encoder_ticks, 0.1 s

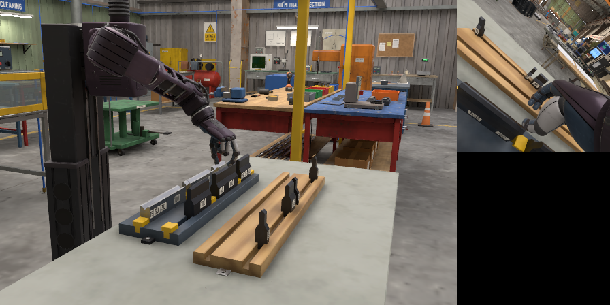R joints 89 71 -119 133 28 -69 98, 414 -257 128, 1 0 -100, 96 -29 1, 25, tips 12 21 104, 20 58 105, 6 58 105, -8 33 53, -18 32 49. Torso joints 775. Base. Camera 542 -1367 404, -10 97 -22, 99 11 2
3062,2855,692,3558,2364,1262,3163,25,12,21,104,20,58,105,6,58,105,-8,33,53,-18,32,49,775,0,0,2048

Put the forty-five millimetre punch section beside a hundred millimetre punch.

3119,2822,673,3444,2440,1340,3102,25,12,21,104,20,58,106,6,58,105,-8,33,54,-18,32,50,773,0,0,2048
